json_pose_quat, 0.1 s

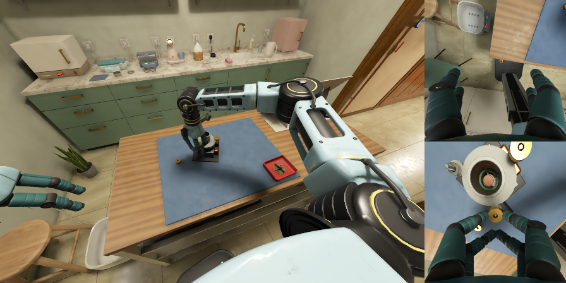R 519 -169 117, 0 0 -100, -96 -30 0, 17, tips 18 -16 131, 19 17 131, -19 7 127, -19 -5 127. L 352 213 296, 0 0 -100, 0 -100 0, 112, tips 19 66 131, 19 -66 131, -19 -66 131, -19 66 131. Base. Head -28 47. Camera 124 -38 579, 60 -33 -73, -47 -88 0
{"right": {"position": [0.519, -0.169, 0.117], "rotation": [0.001, 0.805, -0.593, -0.001], "gripper": 0.017, "thumb": [0.018, -0.016, 0.131], "index": [0.019, 0.017, 0.131], "middle": [-0.019, 0.007, 0.127], "ring": [-0.019, -0.005, 0.127]}, "left": {"position": [0.352, 0.213, 0.296], "rotation": [0.000, -1.000, 0.000, 0.001], "gripper": 0.112, "thumb": [0.019, 0.066, 0.131], "index": [0.019, -0.066, 0.131], "middle": [-0.019, -0.066, 0.131], "ring": [-0.019, 0.066, 0.131]}, "base": [0.000, 0.000, 0.000], "head": [-0.494, 0.812]}

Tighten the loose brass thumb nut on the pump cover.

{"right": {"position": [0.530, -0.168, 0.117], "rotation": [0.001, 0.607, -0.795, 0.002], "gripper": 0.002, "thumb": [0.018, -0.003, 0.126], "index": [0.019, -0.003, 0.122], "middle": [-0.019, -0.002, 0.123], "ring": [-0.019, 0.003, 0.123]}, "head": [-0.491, 0.812]}
